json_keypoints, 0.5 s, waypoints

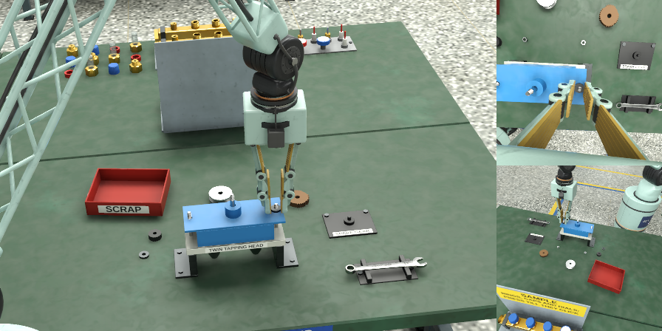R 43 -698 149, 0 0 -100, -67 -74 0, 20. Base. Camera -879 233 1137, 60 -56 -57, -69 -72 -3
{"arm": {"points": [43.4, -697.9, 269.0, 56.8, -683.5, 148.9, 29.7, -713.1, 149.0]}, "base": [0.0, 0.0, 0.000]}

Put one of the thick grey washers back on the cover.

{"arm": {"points": [43.4, -697.9, 267.7, 61.2, -678.7, 147.6, 25.2, -718.1, 147.8]}, "base": [-0.1, -0.1, 0.000]}
